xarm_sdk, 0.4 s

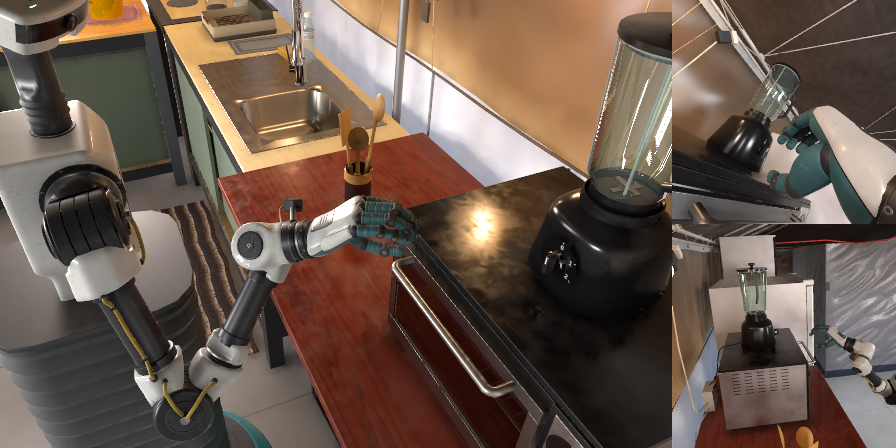R 440 -370 356, 80 -50 -33, 27 -19 94, 38, tips 15 20 124, 21 73 126, 4 74 125, -12 74 122, -27 76 110. Camera 95 -920 886, 31 72 -62, 92 -40 0
arm.set_servo_cartesian([439.6, -369.8, 356.1, 109.4, -0.8, 57.9])
arm.set_gripper_position(334)
arm.move_thumb(14.6, 20.5, 124.3)
arm.move_index(21.0, 72.9, 125.7)
arm.move_middle(4.0, 73.5, 125.0)
arm.move_ring(-12.4, 74.2, 121.8)
arm.move_little(-27.2, 76.2, 109.6)

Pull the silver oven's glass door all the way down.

arm.set_servo_cartesian([398.6, -360.7, 300.4, 99.9, 3.1, 57.2])
arm.set_gripper_position(335)
arm.move_thumb(14.6, 20.7, 124.7)
arm.move_index(20.9, 72.8, 125.9)
arm.move_ring(-12.5, 74.3, 121.8)
arm.move_little(-27.1, 76.0, 109.6)
